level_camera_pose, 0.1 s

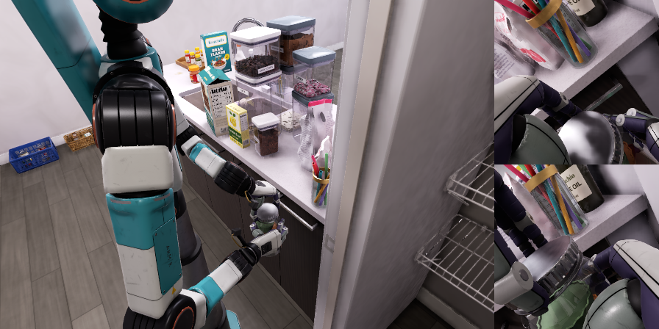R 4 750 667, -4 31 95, 100 0 4, 79, tips 14 3 123, 20 100 120, 4 93 123, -13 95 120, -28 92 103. L 4 684 666, 0 100 1, -80 1 -60, 73, tips 15 -1 122, 24 -89 123, 6 -88 123, -8 -31 78, -18 -32 70. Camera 1650, -5 59 80, 100 9 0
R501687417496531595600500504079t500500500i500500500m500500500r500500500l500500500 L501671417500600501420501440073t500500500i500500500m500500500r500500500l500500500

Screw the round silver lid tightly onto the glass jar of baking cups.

R501687417496531595600500504064t503546489i500486503m501483499r500491501 L501671416500600501420501440055t503455492i498524500m500520497r500501496l502501496
